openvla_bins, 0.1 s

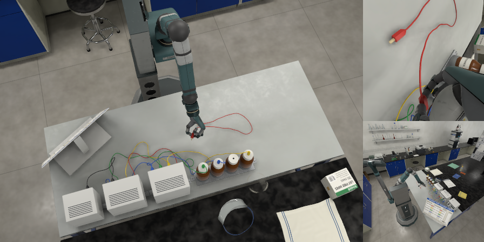R 54 87 1999, -42 84 33, 90 35 26, 3, tips 17 34 106, 20 59 107, 7 46 62. Base. Camera 1943, -3 -41 -91

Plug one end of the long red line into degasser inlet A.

114 138 121 136 110 124 0 128 130 127 128 126 127 128 128 128 128 128 128
